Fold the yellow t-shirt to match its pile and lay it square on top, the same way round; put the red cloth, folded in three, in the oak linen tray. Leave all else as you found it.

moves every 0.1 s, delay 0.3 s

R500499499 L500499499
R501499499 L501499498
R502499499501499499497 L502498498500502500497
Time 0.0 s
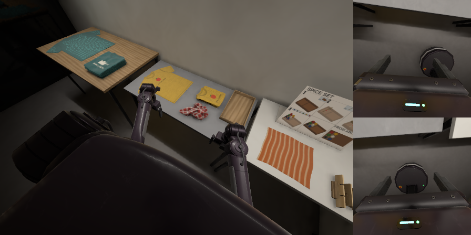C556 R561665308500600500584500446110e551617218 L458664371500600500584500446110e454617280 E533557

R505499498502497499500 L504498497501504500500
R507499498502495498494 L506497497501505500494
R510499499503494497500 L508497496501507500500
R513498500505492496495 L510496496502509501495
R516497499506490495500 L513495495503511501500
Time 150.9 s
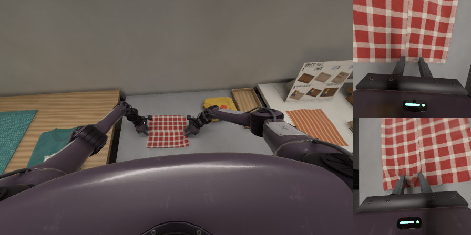C561 R513703330443581484497517598034e579590296 L444704330526595484503482402034e421595280 E494562

R499499499
L501498498
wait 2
R501495499 L500496498
R502491500 L499493498500500500497
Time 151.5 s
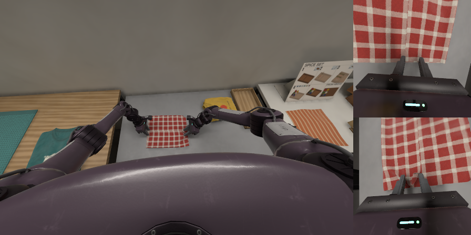C561 R512703330443581484497517598034e579590297 L445704330526595484503482402034e421595280 E494562

R505486502e509490505 L498489499
R506480503 L498485500
R506477505500502498500 L497480502
R504477507500503496500 L497477504500500500497
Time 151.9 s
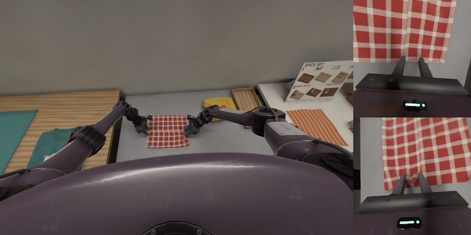C561 R513701330443581484497517598034e581589297 L444703330526595483503482402034e419595279 E494562

R502478509501505493500 L498477506503500503500
R500480511501508490500 L499478509505500506500
R499483512501509489500 L499480510506500507500
R499485514502508489500 L500481512506500507500
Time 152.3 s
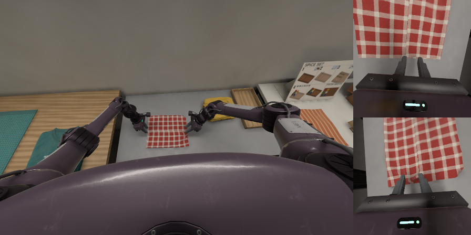C561 R515693332445582486500517599034e588583298 L443696331526595484503482402028e414595277 E494562

R499487514501508489500 L500482514506500507500
R499488515501509489500 L501483516507500507500
R499488516502509488500 L501484517507500508500
R499488517501509488500 L501484518506501508500
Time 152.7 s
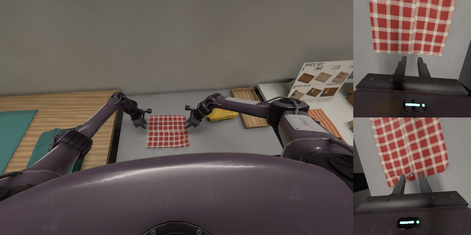C561 R515684339458591494515513598034e589579300 L443686336516598492504491400028e409594275 E494562

R498488518501509489500 L501486518504501506500
R499488519500509489500 L501487519503500504500
R499488521499510490500 L500488521501500502500
R498488523498511491500 L501489524499500501500
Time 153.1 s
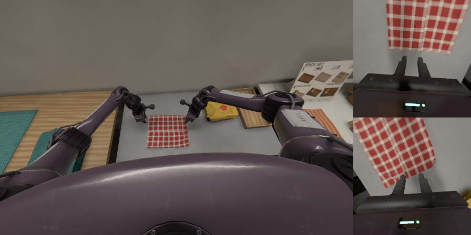C561 R514679347474597501531507595034e584576304 L443679344504600502504502400028e409592277 E494562

R498490523498510492500 L501490524498500500500
R498491523498509493500 L501491522498500500500
R499492518498508494500 L500493518499500500500
R499493514499506496500 L500494514499500500500
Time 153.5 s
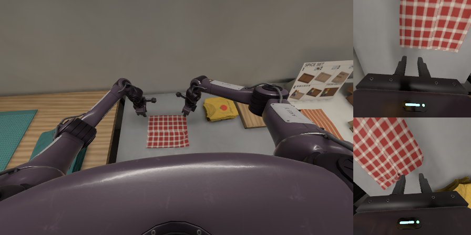C561 R514674356489599502546503589034e572574310 L443674355500600503504503400028e415588285 E494562

R500495509500504497500 L500496509
R500497505500502498500 L501497504
L501498500
hold
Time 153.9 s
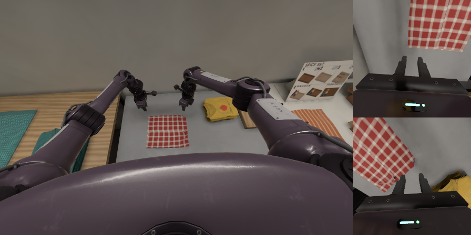C561 R513671365498600500557501582034e558571313 L443671363500600500504500400028e424581293 E494562

hold
L500498497
hold
hold
R501499497
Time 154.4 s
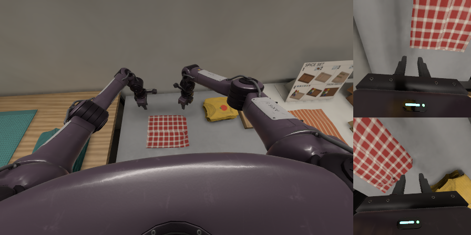C561 R512671367500600500558500581034e554571313 L443671365500600500504500400028e426579295 E494562

hold
hold
hold
R501500498 L500500498
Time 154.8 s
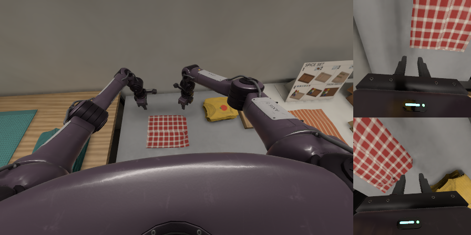C561 R513671367500600500558500582034e555571313 L443671365500600500504500400028e426579295 E494562

R501505498e492504501 L500505498e507503504
R501513498e493512501 L501512497e506511503
R501519498e492519500 L501519497e506516503
R500522498e490521499 L500522498e508516504
R500520498e491520499 L500520498e507516504
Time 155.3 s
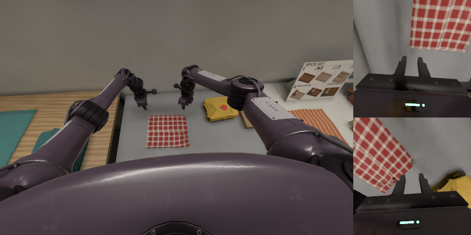C561 R513671367500600500558500582034e554570314 L443671365500600500504500400028e426578295 E494562

R501518498e493519500 L500517498e506516503
R501517498e494519500 L500517497e505516503
R501517498e494520500 L501517497e505517503
R501518498e493520500 L501518498e506517503
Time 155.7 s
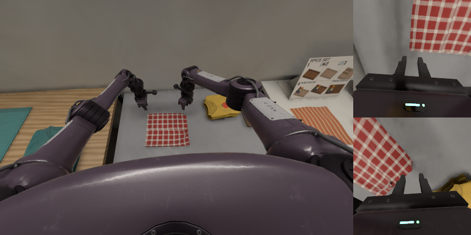C561 R513673367500600500558500581034e553570313 L443673365500600500504500400028e427578295 E494562

R501518497e494520500 L500518497e505517503
R500517498e494519500 L500516497e504517503
R501518498e494520500 L500517497e505517503
R501517498e494519500 L500517498e505517503
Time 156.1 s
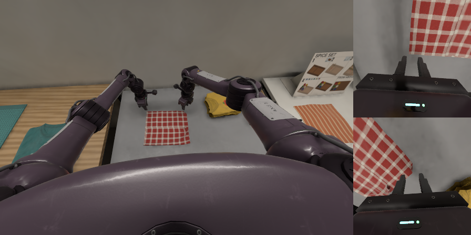C561 R513673367500600500558500581034e553570313 L443673365500600500504500400028e427578295 E494562

R501513497e497517501 L500512498e503517502
R500505498e498511501 L501505497e502510502
Le503501503
hold
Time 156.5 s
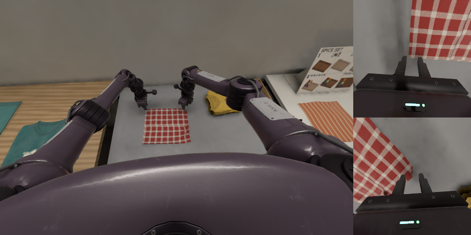C561 R513672367500600500558500582034e553570313 L443672365500600500504500400028e427578295 E494562

hold
hold
R502502499 L500502498
R502505499 L500504497
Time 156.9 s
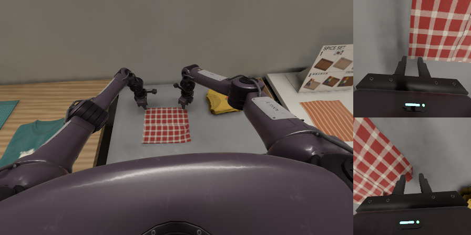C561 R513671367500600500558500581034e555570314 L443671365500600500504500400028e426579295 E494562

R502507500 L500506496
R502509501 L500509496
R503510501 L500510496
R503510500 L500509496
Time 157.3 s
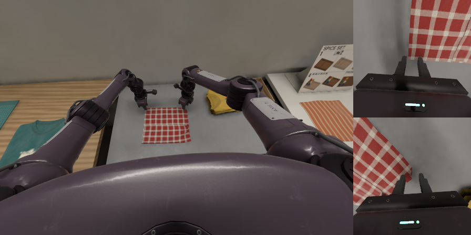C561 R513673367500600500558500581034e554571313 L443672365500600500504500400028e427579295 E494562

R503507500 L500507496
R502504499 L500505496
hold
hold
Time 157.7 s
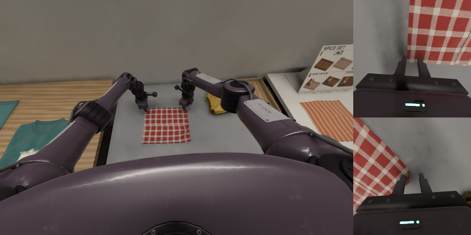C561 R514677369500600500558500582034e549573312 L443677365500600500504500400028e429580295 E494562

R501499497
hold
hold
hold
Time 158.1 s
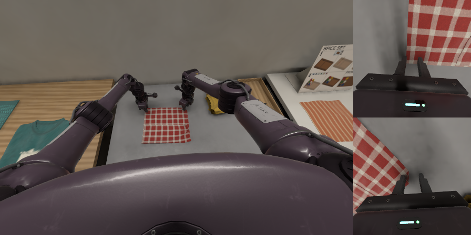C561 R514678369500600500558500581034e546574312 L443678364500600500504500400028e429580295 E494562

hold
hold
R501497496 L501498496
hold
L500498497
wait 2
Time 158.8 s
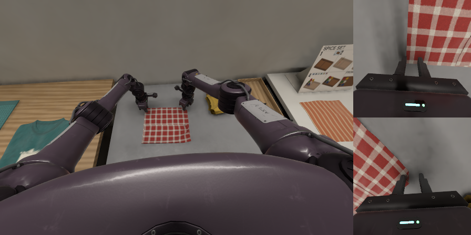C561 R514678369500600500558500581034e547574312 L443678364500600500504500400028e429581295 E494562

R501499497 L501499497
R501500497 L501500497
R501501497 L500500497
R501502497 L500500498
R501501497 L500501498
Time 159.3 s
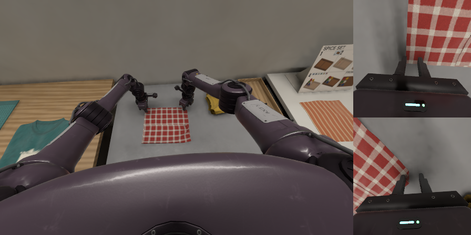C561 R514678369500600500558500581034e547574312 L443679364500600500504500400028e429581295 E494562

L500501497
R501501496500500500494 L501502497500500500496
L501502496
R500501495500500500489 L500502495500500500490
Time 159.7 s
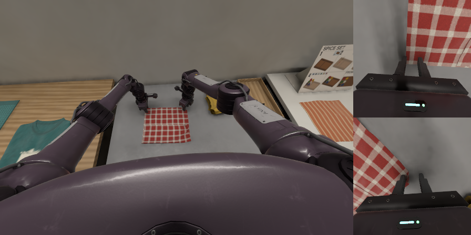C561 R514679369500600500558500582034e545574312 L443679364500600500504500400028e430581295 E494562

R499501494 L500502494500500500490
R499501494500501500484 L500501494500500500497
R500501495 L500502494
R501501495500500499494 L500502494500500500496
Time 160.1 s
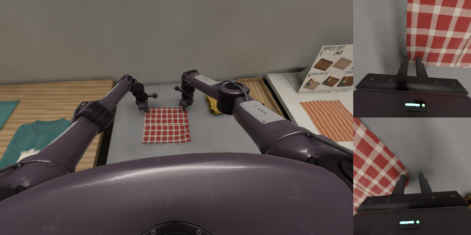C561 R514679369500600500558500582033e545574312 L443679364500600500504500400018e430581295 E494562

R500501495
R500501495500500500488 L500502494499500500494
R499500494 L500502492499500500494
R500501495 L500501493
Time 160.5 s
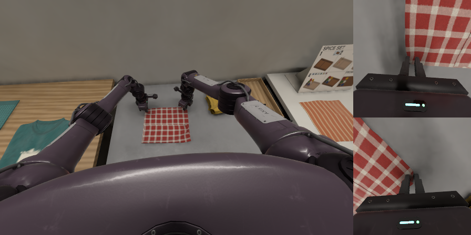C561 R513679368500600500558500581012e546574312 L443679363500600501504501400012e428582294 E494562

L500502494500500500495
hold
hold
hold
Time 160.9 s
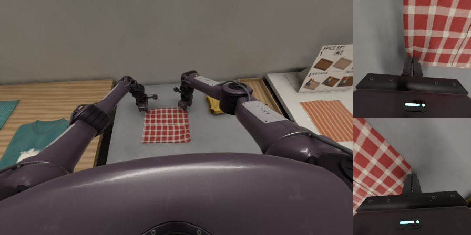C561 R512679367500600500558500581002e548575312 L443679362500600500504500400002e427583293 E494562

R501499496500499500500 L499501496
R501497495 L499499495
R501493495500498500500 L499496495
R501488495500496500500 L500493495
R502484493500494500500 L501489494
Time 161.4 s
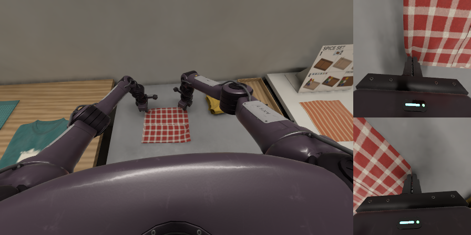C561 R512679367500600500558500582002e548575312 L443679362500600500504500400002e426583293 E494562

R501482490500493500500 L501487493
R501481488501492500500 L500485492
R501481487502491500500 L500485490500499501500
R501481483502490500500 L501484488501499501500
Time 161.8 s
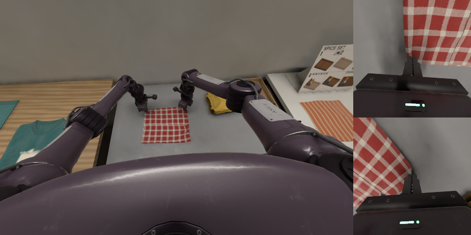C561 R513675365500600500553500585002e555573313 L443677360500600500504500400002e423584291 E494562

R502481480503489500500 L502482486502500500500
R502483479503488500500 L501483483503500500500
R501485479503488500500 L500484481503500500500
R501488479503488499500 L500486481503500500500e483502488
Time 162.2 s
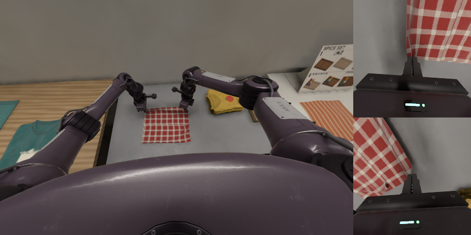C561 R513667359500600503541498591002e566570313 L443670357499600501505501400002e417585287 E494562

R501491479503488499500 L501489481503500500500e482498490
R501492479503488499500 L501491480503500500500e481495491
R501492480503488499500 L501491479503500501500e481494490
R502493479503488499500 L502492478504501501500e482493490
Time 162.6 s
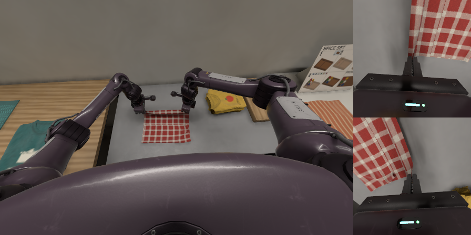C561 R513660350500600508523492597002e576567312 L443663349499600506505506400002e408587281 E494562

R502495479504488499500 L502494477504500500500e482492490
R501498479504488499500 L501496478503500500500e483491490
R501501480503488498500 L501499479503500500500e485492491
R501505480504488498500 L501503479504500500500e487496488
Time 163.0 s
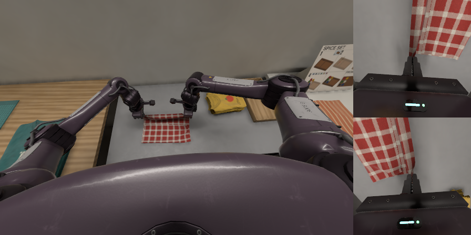C561 R514657341499599513505487599002e582566310 L444660340498599512504512401002e399585275 E494562

R501508479504489498500 L501506479504500500500
R501509479504489498500 L501509479504500501500
R501511479504488498500e503502498 L501511480505500501500
R502513480504488498500 L501511481505500500500
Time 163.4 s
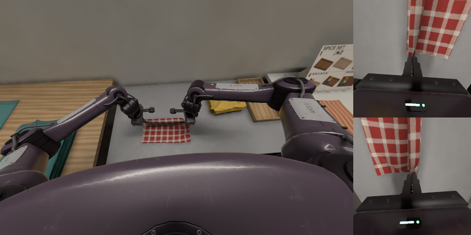C561 R514657333498598519486481597002e585566309 L444659331498598517505518402002e391582270 E494562

R502513481504488498500 L501512482504501500500e493504481
R502514481504489498500 L501513483504501501500
R502514481505489497500 L501513484504500501500
R502514484504490497500 L501513485504500500500
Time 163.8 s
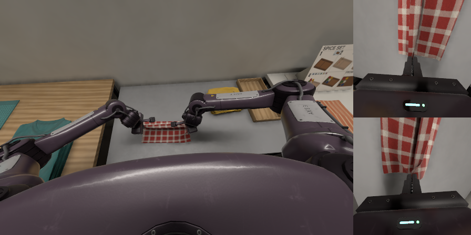C561 R515663324498597524468476592002e586567308 L445664322497597524505524403002e387583262 E494562

R501513486503491498500 L500512488504500500500
R501513488503492498500 L501511490503500500500
R501511490503493498500 L501510492502500500500
R501509492502495499500 L501508494502500500500
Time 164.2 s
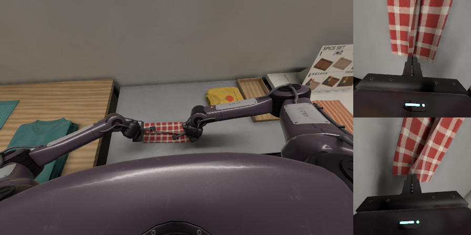C561 R516669317497595530453472584002e586570307 L445670316496596529504529404002e384583255 E494562

R501508494501496499500 L500506496
R501506496501497499500 L500504497
R501503497 L500502498
R501501498500499500500
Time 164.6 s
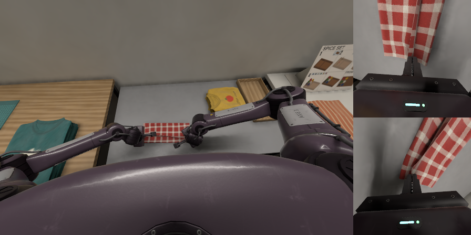C561 R516674312496594533443471577002e586572306 L446675312496594533504533406002e383583252 E494562

hold
hold
hold
hold
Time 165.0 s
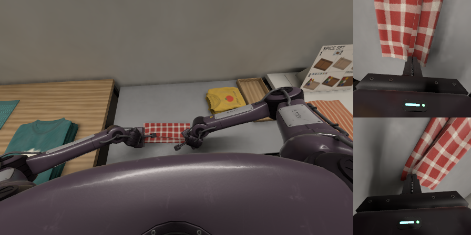C561 R516676311496594534441470575002e585573306 L445676312496594533504533406002e383583251 E494562

R501500500 L500500500
R500501502 L501501500
L501500500
hold
L500499500501500500500
hold
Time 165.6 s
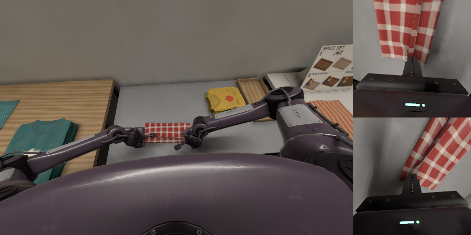C561 R516677312496594534441471575002e585573306 L446677312496594533504533406002e383583252 E494562

R501499499
L501500498
R501499497 L501500494
R501500496500500500516 L501499491500500500516
